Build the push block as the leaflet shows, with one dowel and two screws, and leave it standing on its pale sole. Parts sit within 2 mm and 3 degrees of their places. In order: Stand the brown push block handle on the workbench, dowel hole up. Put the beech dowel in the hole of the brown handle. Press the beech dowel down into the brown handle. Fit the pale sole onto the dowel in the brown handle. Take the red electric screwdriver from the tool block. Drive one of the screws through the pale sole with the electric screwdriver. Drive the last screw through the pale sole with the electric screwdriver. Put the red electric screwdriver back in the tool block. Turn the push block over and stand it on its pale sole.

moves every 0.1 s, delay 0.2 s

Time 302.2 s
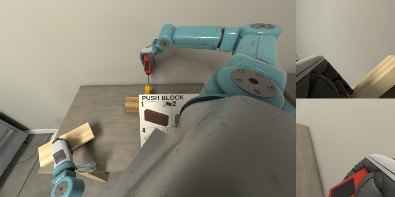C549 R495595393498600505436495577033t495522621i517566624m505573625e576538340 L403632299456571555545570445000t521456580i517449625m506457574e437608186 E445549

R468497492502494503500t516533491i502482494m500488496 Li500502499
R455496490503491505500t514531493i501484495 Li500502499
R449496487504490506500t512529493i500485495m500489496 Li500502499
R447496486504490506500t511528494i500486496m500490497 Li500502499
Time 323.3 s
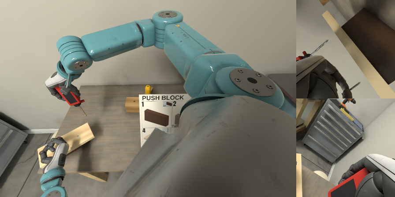C549 R419585326494600504402493518029t491524620i523562624m507573626e511534353 L392621293409505542459510409000t518461606i519448608m506455564e413595183 E445549

hold
L499504501499500499500
L498509501498500498500
L498510501
L500509501
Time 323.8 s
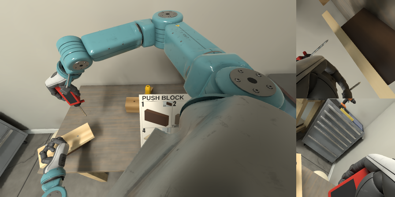C549 R419585326494600504402493518029t491524620i523562624m507573626e511534353 L392621293409505542459510409000t518461606i519448608m506455564e414595183 E445549

L500507501500500499500
L500506500
L500505500
L501506500
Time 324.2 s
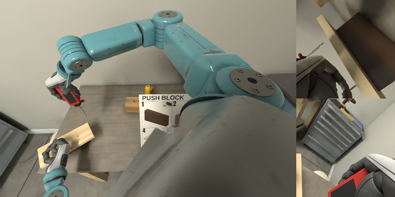C549 R419585326494600504402493518029t491524620i523562624m507573626e511534353 L392625293409507542459509409000t518461606i519448608m506455564e415596184 E445549

L500507500
L500507500
hold
Lt499498499m500500501
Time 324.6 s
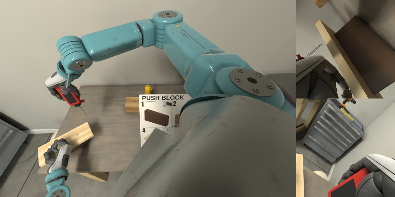C549 R419585326494600504402493518029t491524620i523562624m507573626e511534353 L392627294409508542459510409000t518462607i519448608m506455564e415597185 E445549

Li500502499m500501502
Lm500501503
hold
Lm500500502
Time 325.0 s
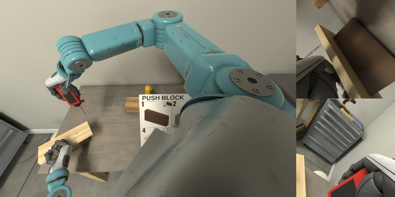C549 R419585326494600504402493518029t491524620i523562624m507573626e511534353 L392628293409508542459509409000t518462607i519448607m506456565e416597185 E445549

L500498499
L500497499
L500497499
L500497499
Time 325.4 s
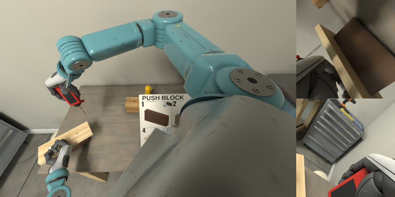C549 R419585326494600504402493518029t491524620i523562624m507573626e511534353 L392628293409508542459509409000t518462607i519448607m507456567e416597185 E445549

L501497499
L501497500
L501497500
L500496499
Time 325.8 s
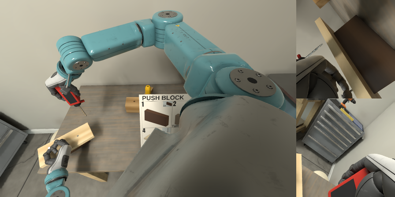C549 R419585326494600504402493518029t491524620i523562624m507573626e511534353 L392627293409508542459509409000t518462607i519448607m507456567e415597184 E445549

L500496499
L501495499
L501493500
L500493499
